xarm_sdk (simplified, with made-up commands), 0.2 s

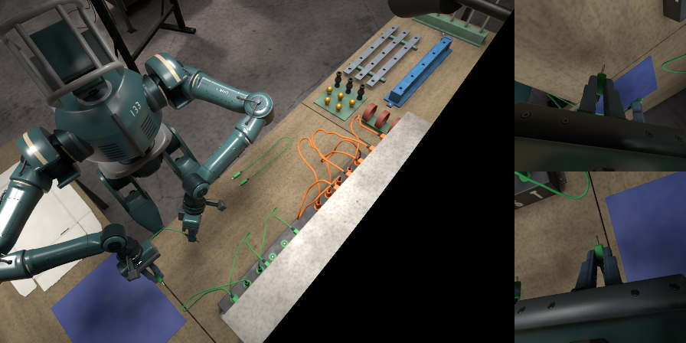R 446 -193 130, 41 2 -91, 4 -100 -1, 11. L 413 -36 130, 15 -45 -88, 69 -59 42, 11. Base. Camera 878 -32 1134, -43 26 -86, 65 76 -9
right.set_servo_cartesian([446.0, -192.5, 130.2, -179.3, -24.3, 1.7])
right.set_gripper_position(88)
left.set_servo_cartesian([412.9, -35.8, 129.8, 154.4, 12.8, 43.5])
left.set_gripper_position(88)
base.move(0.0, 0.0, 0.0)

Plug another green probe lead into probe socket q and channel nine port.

right.set_servo_cartesian([425.4, -204.7, 185.6, -179.7, -20.1, 0.9])
right.set_gripper_position(3)
left.set_servo_cartesian([389.0, -19.3, 151.0, 164.9, 22.8, 59.8])
left.set_gripper_position(3)
base.move(0.1, 0.0, 0.0)
